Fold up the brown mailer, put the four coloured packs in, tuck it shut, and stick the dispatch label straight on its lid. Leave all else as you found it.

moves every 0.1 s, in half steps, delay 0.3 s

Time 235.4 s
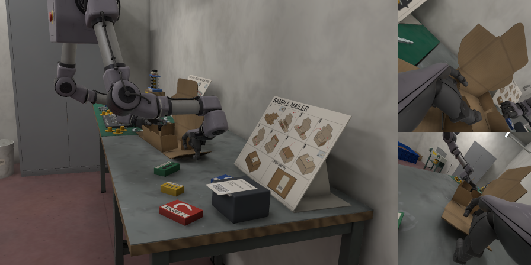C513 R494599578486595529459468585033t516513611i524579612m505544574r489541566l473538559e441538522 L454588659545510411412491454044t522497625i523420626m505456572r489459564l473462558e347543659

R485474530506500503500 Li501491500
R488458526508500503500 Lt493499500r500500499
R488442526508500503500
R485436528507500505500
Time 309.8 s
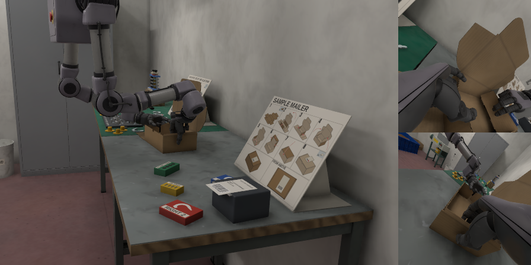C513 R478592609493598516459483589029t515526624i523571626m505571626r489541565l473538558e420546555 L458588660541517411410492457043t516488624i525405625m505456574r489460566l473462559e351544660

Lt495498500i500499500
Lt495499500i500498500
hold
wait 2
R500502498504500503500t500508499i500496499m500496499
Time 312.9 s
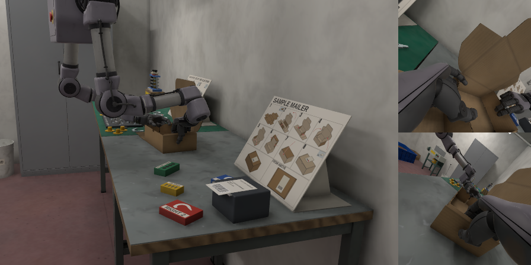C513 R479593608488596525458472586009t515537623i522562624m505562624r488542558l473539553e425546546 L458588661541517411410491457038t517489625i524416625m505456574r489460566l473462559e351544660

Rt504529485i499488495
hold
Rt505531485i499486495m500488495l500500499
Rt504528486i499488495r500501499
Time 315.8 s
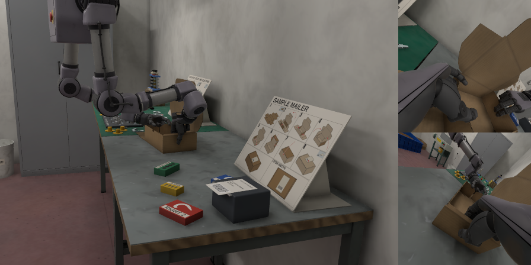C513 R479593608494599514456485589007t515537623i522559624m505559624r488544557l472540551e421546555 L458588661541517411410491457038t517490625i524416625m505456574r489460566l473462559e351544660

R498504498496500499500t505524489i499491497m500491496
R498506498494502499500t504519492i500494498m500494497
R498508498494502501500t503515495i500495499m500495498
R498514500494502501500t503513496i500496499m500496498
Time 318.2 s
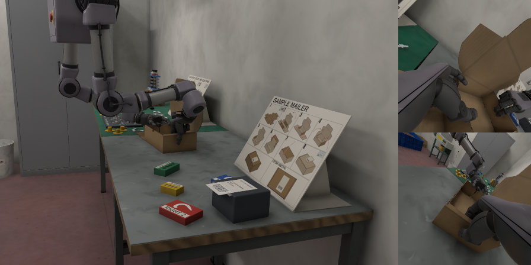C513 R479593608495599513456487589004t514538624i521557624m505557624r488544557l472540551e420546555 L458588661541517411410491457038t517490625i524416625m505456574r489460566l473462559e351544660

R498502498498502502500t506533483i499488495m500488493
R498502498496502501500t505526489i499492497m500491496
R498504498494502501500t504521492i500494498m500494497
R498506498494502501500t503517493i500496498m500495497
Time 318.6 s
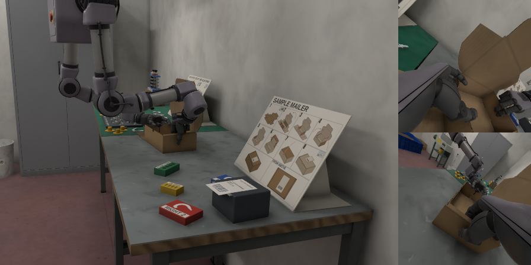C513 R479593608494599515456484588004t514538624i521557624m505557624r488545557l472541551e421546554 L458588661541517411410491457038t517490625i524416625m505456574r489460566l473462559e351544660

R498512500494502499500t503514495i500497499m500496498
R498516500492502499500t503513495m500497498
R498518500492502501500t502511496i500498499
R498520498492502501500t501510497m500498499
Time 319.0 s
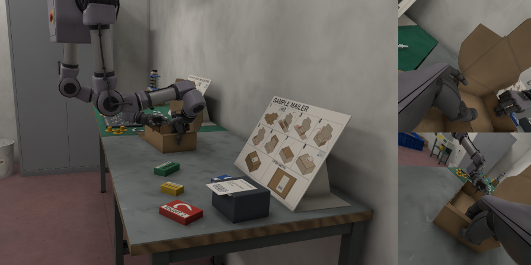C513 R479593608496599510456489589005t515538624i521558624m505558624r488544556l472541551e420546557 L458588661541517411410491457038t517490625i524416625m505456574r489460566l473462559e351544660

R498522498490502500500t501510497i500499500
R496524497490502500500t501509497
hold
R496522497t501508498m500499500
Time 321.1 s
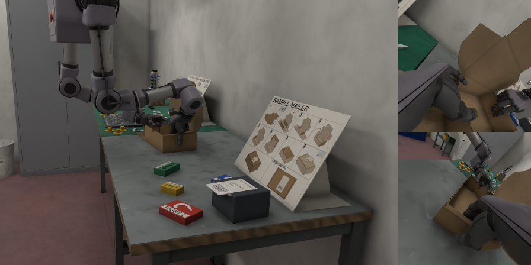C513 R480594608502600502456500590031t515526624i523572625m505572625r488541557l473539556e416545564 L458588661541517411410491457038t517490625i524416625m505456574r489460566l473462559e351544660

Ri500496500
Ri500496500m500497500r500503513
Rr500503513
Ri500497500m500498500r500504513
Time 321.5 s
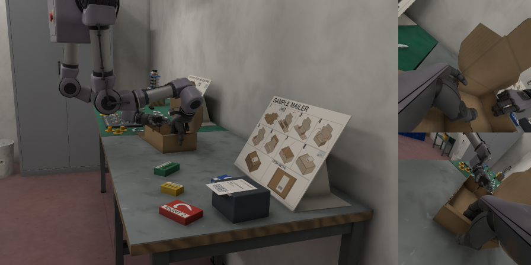C513 R480594608503600503457499590030t515526624i523570625m505571625r489539563l473538559e416545563 L458588661541517411410491457038t517490625i524416625m505456574r489460566l473462559e351544660

Ri500497500m500498500r500504513
R492522499498500510500t500503500i500499500m500501500r500502505
R492516499502500511500t500505500m500501500r500501503
R494510497506498513500r500501502
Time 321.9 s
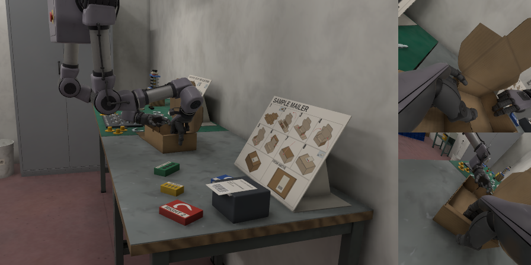C513 R480593608503600503457499590028t515526624i522569626m505569625r489539564l473538559e416545563 L458588661541517411410491457038t517490625i524416625m505456574r489460566l473462559e351544660

R495504495510498514500t500504500r500500502
R495500493509500509500t500504500
R495502495507500507500t500504500i500500499
R496504497505498505500t500504500
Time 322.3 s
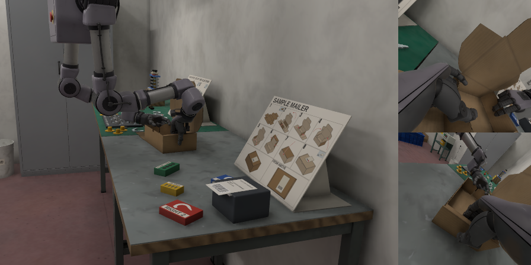C513 R480593608498600508457492590024t515530624i522569626m505570625r489540564l473538559e418546560 L458588661541517411410491457039t517490625i524416625m505456574r489460566l473462559e351544660

R498506498505500505500t500504500i500499500
R499506496505500505500t500505498i500497500m500497499
R499506496506500503500t502519493i499490498m500490497r500500498l500500498
R498506498506500503500t504531485i499483495m500483494r500500497
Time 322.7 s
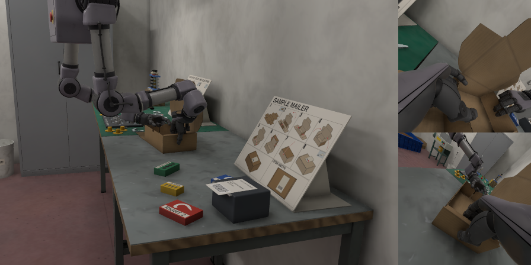C513 R479593608494599513457486589021t515534624i523570625m505570625r489540565l473538559e420546555 L458588661541517411410491457038t517490625i524416625m505456574r489460566l473462559e351544660

R498506498505500505500t505534481i499483494m500484493r500500497l500500497
Rt505533482i499487496m500489496r500500497
Rr500500497l500500498
Rr500500497l500500498
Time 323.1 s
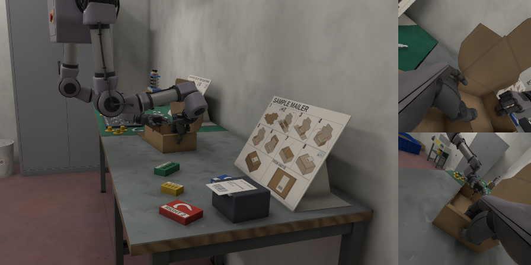C513 R479593607492598517457481588004t515540623i522560623m505560622r489541563l473538557e421546552 L458588661541517411410491457038t517490625i524416625m505456574r489460566l473462559e351544660

Rl500500498
Rr500501497l500501498
R495504503500500500500t505525488i499492497m500493497l500501498
R495502505494500499500t504520491i500495498m500496499l500501498
R495502505490500496500t503517493i500496499m500498499r500500498l500501498
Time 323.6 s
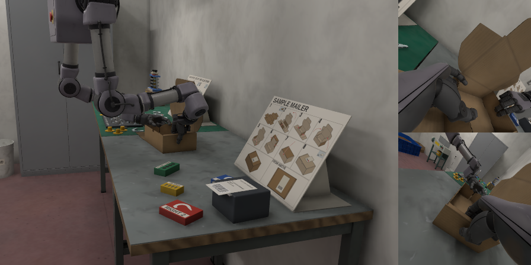C513 R479593607492598518457480588004t514542622i522560624m505560623r488542560l473538554e422546551 L458588661541517411410491457038t517490625i524416625m505456574r489460566l473462559e351544660

R495504505488500496500t503514494i500497499r500500498
R495506505490500496500t502512495i500498499m500499500r500500498l500501499
R495512505492500497500t502511496i500499499
R495516505492500497500t502510497i500499500m500500501
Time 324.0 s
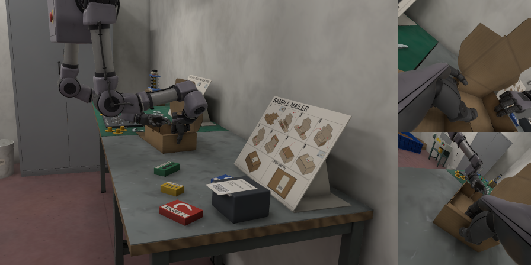C513 R479593607494599513457486589005t515541623i522561624m505561623r488543557l472539551e421546554 L458588661541517411410491457038t517490625i524416625m505456574r489460566l473462559e351544660

R495518505490500496500
R495520505490502498500t501509497i500499500m500499499
R493522505490502500500
R493524505492500501500
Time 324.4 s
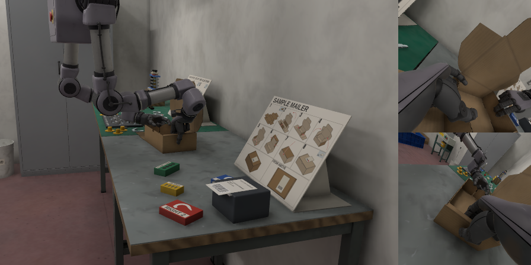C513 R480593607498600507456493590006t515541623i522561624m505562624r488544555l472540551e419546558 L458588661541517411410491457038t517490625i524416625m505456574r489460566l473462559e351544660

Rt501509497
hold
Rt501509497
hold
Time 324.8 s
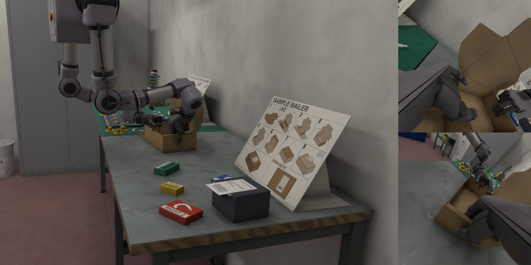C513 R480594608502600502456499590006t516540623i522561624m505561623r488543554l472540551e417545563 L458588661541517411410491457038t517490625i524416625m505456574r489460566l473462559e351544660

Rt500505498r500500501
Rt499500500i500500501r500500501
R494520501t500499500i500501500m500501500r500500501
Rr500500501
Ri500502499m500502500
Rt500502499i500502500m500502500
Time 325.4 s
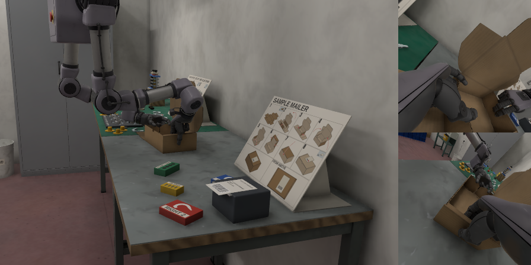C513 R480594608502600502456499590008t515538624i522561624m505561623r488543553l472540551e417545563 L458588661541517411410491457038t517490625i524416625m505456574r489460566l473462559e351544660

Rt500499499i500504500m500504500
Rm500503500
Rt501499499i500501500m500501500
Ri500498500m500498500
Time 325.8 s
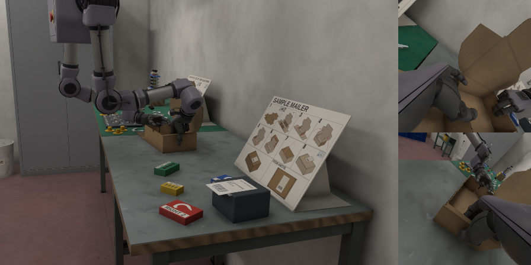C513 R480594609502600502456499590013t515535624i522563624m505563623r488543553l472540551e417545564 L458588661541517411410491457038t517490625i524416625m505456574r489460566l473462559e351544660

Ri500497500r500501502
Rr500501503
hold
hold
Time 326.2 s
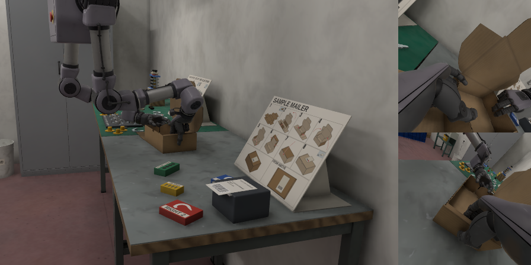C513 R480594609502600502456499590016t516533623i522564624m505564623r488543552l472540551e417545564 L458588661541517411410491457038t517490625i524416625m505456574r489460566l473462559e351544660

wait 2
R495520493r500501503
R495522493
R495524493
hold
Rt499501501r500500503
R495524493
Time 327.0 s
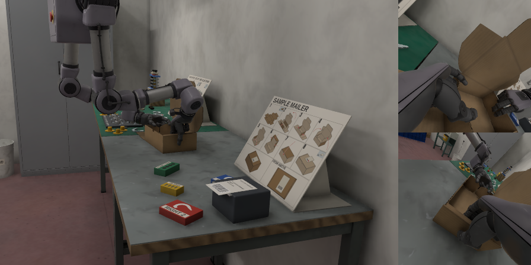C513 R480594609502600502456499590014t516534623i522563624m505563623r488543553l472540551e417545563 L458588661541517411410491457038t517490625i524416625m505456574r489460566l473462559e351544660

hold
Rr500501504
Rt500502500i500499500m500499500
Rt500494500i500504501m500504501r500500505l500499503
Rt500487500i501508501m500508501r500499510l500499504
Rt500487500i501508501m500508502r500499516l500499504
Rt500493500i501506501r500500516l500499505
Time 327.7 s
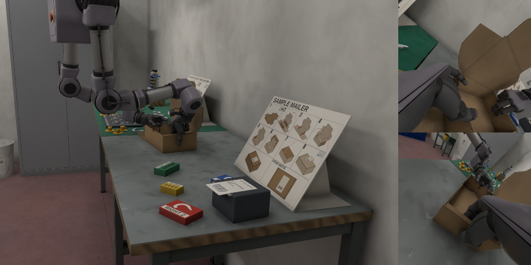C513 R480595609503600502456499590014t515534624i522563624m505563623r488543553l472540551e416545564 L458588661541517411410491457038t517490625i524416625m505456574r489460566l473462559e351544660

Rm500502501
R491528494r500502514l500499503
Rr500502514
Rr500503515
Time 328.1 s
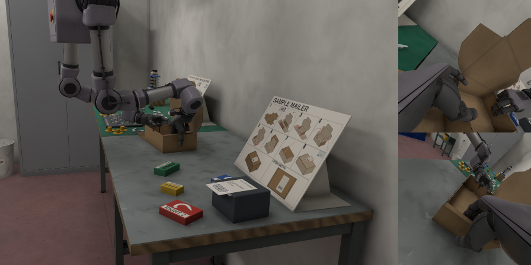C513 R480594608503600502456499590035t515521624i523571625m505571625r488541558l473539556e416545563 L458588661541517411410491457038t517490625i524416625m505456574r489460566l473462559e351544660

Rr500503516l500500501
Rr500503516
Rr500503517
Rr500503517
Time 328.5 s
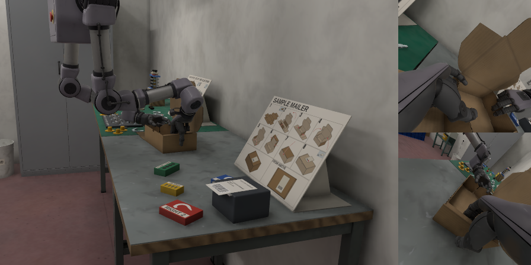C513 R480594608503600503456498590036t515521624i523572625m505572625r489541562l473538559e416545562 L459588661541517411410491457038t517490625i524416625m505456574r489460566l473462559e351544660

Rr500504517
Rr500504517
L492510501
R488530500 L494494499
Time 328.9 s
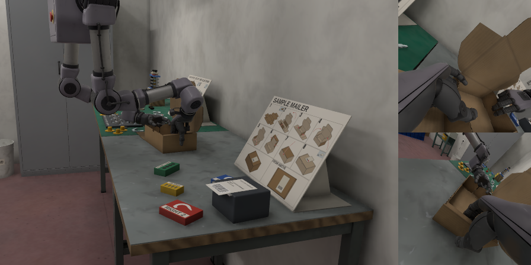C513 R481593608504600504457498590036t515521624i523572625m505572625r489539565l473538560e416545562 L459588660541517411410491457038t517490625i524416625m505456574r489460566l473462559e351544660

R488526500 L494476499
R488522502 L496460501502502498500i500501500
R488520502r500505512 L493454507507508495500i500503500
Rr500506510 L488458524520520487500
Rr500506509 L483460542534530477500
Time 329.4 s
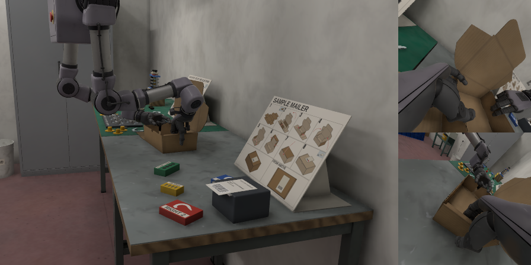C513 R481593607503600504457498590036t515521624i523572625m505572625r489538569l473538560e416545562 L458585660541517411410490457037t512488624i524416625m505456574r489460566l473462559e349544659

Rr500506508 L480468551541536472500
L478478549541538472500
L480486545541538474500
Rr500503507 L481490543541536474500
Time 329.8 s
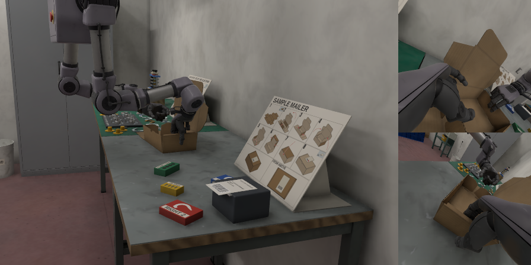C513 R480592608502600503457498590036t515521624i523572625m505572625r489540571l473538560e417545562 L456576666529531409404508472035t512488624i524418625m505456574r489460566l473462559e348542667

Rr500502506 L479494543543538473500
Rr500502505 L479500541541538474500
Rr500501505 L479504539541538474500
Rr500501504 L479508539543538473500
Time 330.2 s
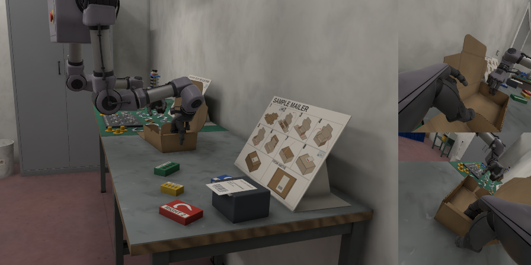C513 R480592608502600503457498590036t515521624i523572625m505572625r489541571l473538560e417545562 L451574676513554417405532506035t512488624i524418625m505456574r489460566l473462559e352538681

Rr500501504 L480516537543536474500
R490522498r500501504 L480522533541536474500
Rr500500504 L479532531541538474500
Rr500500504 L481544527541538474500
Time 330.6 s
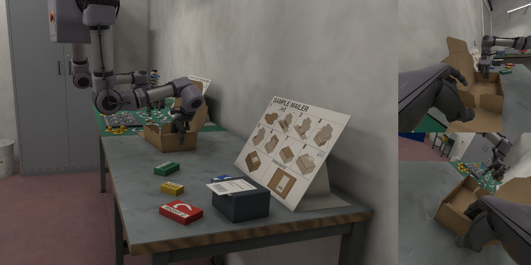C513 R480593608502600503457498590036t515521624i523572625m505572625r489541569l473538560e417545562 L448575684506574433418542539035t512488624i524418625m505456574r489460566l473462559e357536688

Rr500500503 L482566521543538473500
Rr500499503 L488576514540534476500
Rr500499503 L491552507525522486500
Rr500499503
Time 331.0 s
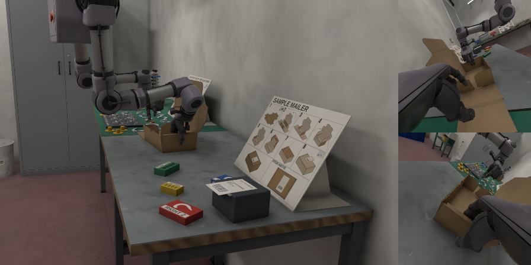C513 R480593608502600503457498590036t515521624i523572625m505572625r489540567l473538560e417545563 L444585693508592461445537575035t512488624i524418625m505456574r489460566l473462559e361536690

Rr500499503
L496502497
hold
R491520492
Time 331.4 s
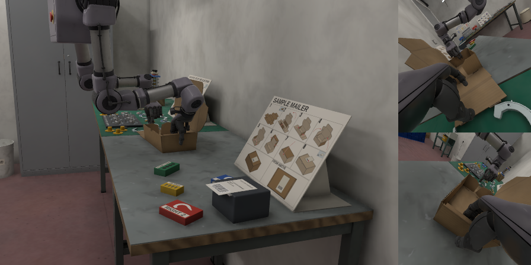C513 R480593609501600502456498590036t515521624i523572625m505572625r489540566l473538560e417545563 L443593695513596473459530586035t512488624i524418625m505456574r489460566l473462559e365538686

R491524494
R491526494
R491528492
hold
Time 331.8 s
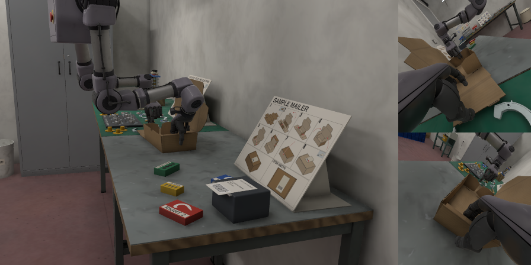C513 R480593609501600502456499590036t515521624i523572625m505572625r489539565l473538560e417545563 L443593695512596473458529586035t512488624i524418625m505456574r489460566l473462559e365538685

R491526492
Rr500500507
Rr500500508
Rt501506500i500497500m500497500
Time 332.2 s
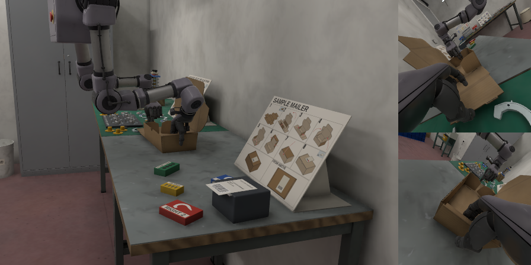C513 R480594609502600503456499590036t515521624i523572625m505572625r489539562l473538560e417545563 L443593695512596473458529586035t512488624i524418625m505456574r489460566l473462559e365538685

Rt501505501m500497501r500500505
Rt501505501m500497501
Rt501506500i500497500m500497500
Rt501507500m500497501
Rt501507499i500497500m500497500
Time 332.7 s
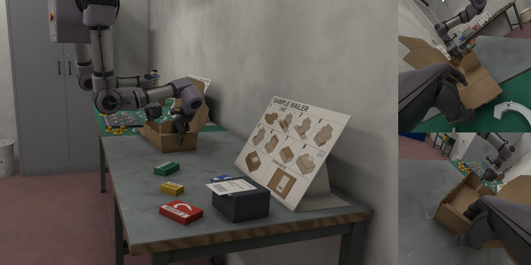C513 R480594609502600503456499590029t516526625i523570625m505570626r489539562l473538560e417545563 L443593695512596473458530586035t512488624i524418625m505456574r489460566l473462559e365538685

Rt501507499i500497500m500497500r500500504
Rt500504500m500497500
Ri500497500m500497500
Ri500497500m500497500
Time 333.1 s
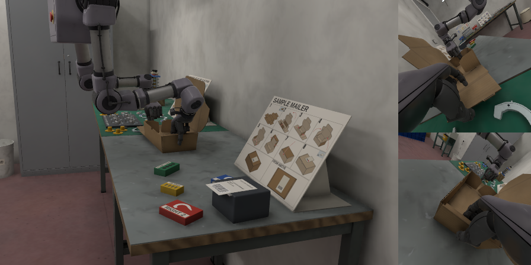C513 R480594609502600502456499590018t517533624i522567625m505566626r489538560l473538560e417545563 L443593695512596473458530586035t512488624i524418625m505456574r489460566l473462559e365538685

Rm500496500
Ri500497500m500496499r500500504
Rm500496499
Ri500497500m500496499
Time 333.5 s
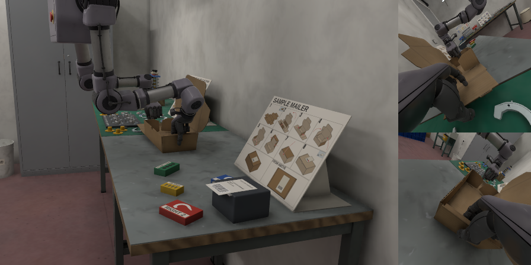C513 R480594608502600502456499590012t517536625i522563625m505562626r489538559l473538560e417545563 L443593695512596473458530586035t512488624i524418625m505456574r489460566l473462559e365538685

Rr500500503
Ri500501500m500499500r500500502
R490516496t501500500i500502500m500502500r500500501
Rt501500500i500503500m500503500
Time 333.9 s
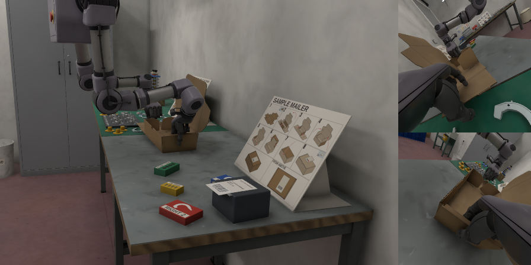C513 R480594608501600502456499590009t517535625i522560625m505559626r489539557l473538560e417545563 L443593695512596473458530586035t512488624i524418625m505456574r489460566l473462559e365538685

Rt500499500m500503500
Ri500502500m500502500
Rt500497499i500504500m500503500
Rt499493499i501506500m500506500r500500505
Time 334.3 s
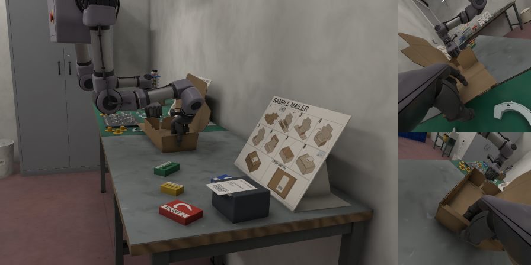C513 R480595608501600501456499590012t517534625i522562625m505560626r489540555l473538560e417545564 L443593695512596473458530586035t512488624i524418625m505456574r489460566l473462559e365538686

Rt499491500i501508500m500508500r500502508
Rr500500511
Rt499496500i500502500
Ri500499500r500500510
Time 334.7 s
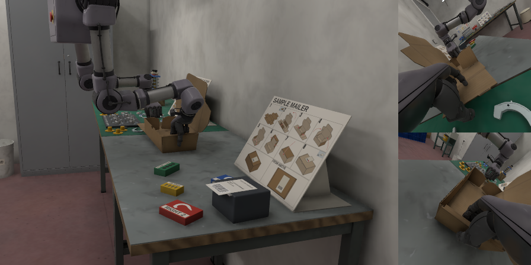C513 R480595608501600501456500590022t517529624i522567625m505566626r489540555l473538560e417545564 L443593695512596473458530586035t512488624i524418625m505456574r489460566l473462559e365538686

Rr500500510
Rr500501510
Rr500501511
Rr500501512
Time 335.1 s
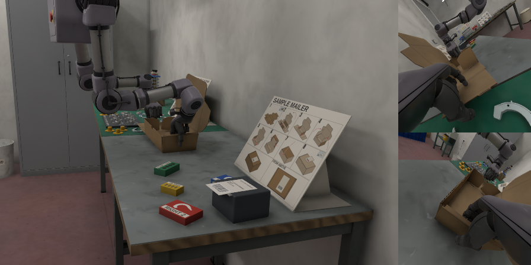C513 R480594608501600501456499590031t516524625i523570625m505570626r489540559l473538560e417545564 L443594694512596473458530586035t512488624i524418625m505456574r489460566l473462559e365538685

R492518499r500502513
Rr500502513
R494520499r500502514
Rr500502513 L498500500
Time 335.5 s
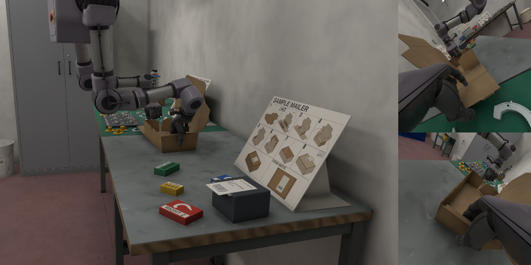C513 R480594608502600502456499590031t515524624i523570625m505570626r489540562l473538560e416545563 L443594694512596473458530586035t512488624i524418625m505456574r489460566l473462559e365538685

Rr500501513
hold
hold
L501468496486488510500t503511500i501491500
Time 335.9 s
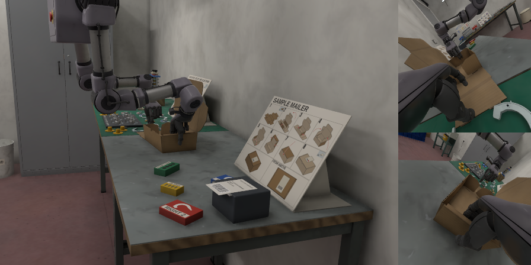C513 R479593609503600503456499590031t515524624i523570625m505570626r489541566l473538560e416545564 L442594694512596473458530586035t512488624i524418625m505456574r489460566l473462559e365538685

L504436490472474520500t503514500i501487500
R494526497r500501510 L504436488466470523500t502515500i501486500
L505456483464470523500t501512499i501489500
Rr500501509 L508470477464468523500t500511498i501490499
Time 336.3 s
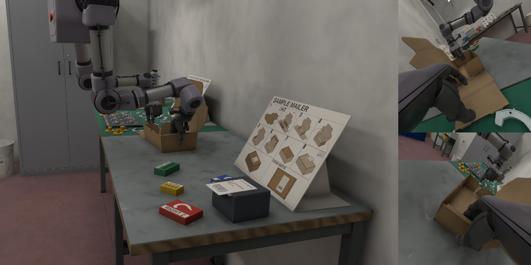C513 R480593609503600503456499590031t515524624i523570625m505570626r489540567l473538560e416545564 L443589693510594467452533581044t514493625i524413626m505456574r489460566l473462559e364538686

L506476475464468523500
Rr500500509 L504484474466470521500
Rr500500508 L506490475466470521500i500499500
L506494473466470523500
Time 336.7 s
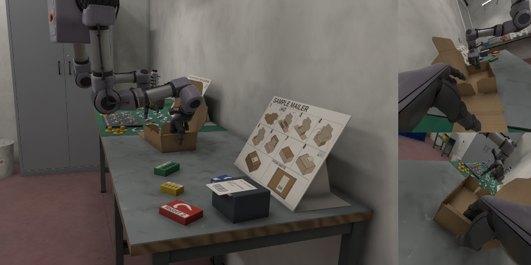C513 R479593609503600503456498590031t515524624i523570625m505570626r489540567l473538560e416545564 L444579689504584446429541557068t515509623i526397625m505456574r489460566l473462559e359535690

Rr500500508 L507496471466470523500
Rr500500507 L507502469464468523500
Rr500500507 L509504467464468523500
L509508467466470523500
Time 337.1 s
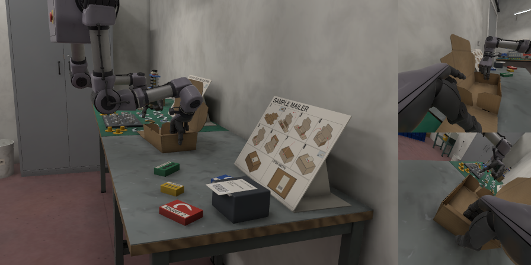C513 R479593609503600503456499590031t515524624i523570625m505570626r489540566l473538560e416545564 L446576683506568427412538529071t515512623i526395625m505456574r489460566l473462559e355536688

Rr500500508 L510510465466470521500
L510514465466470521500
L512516465466470523500
Rr500501508 L514518464466470523500
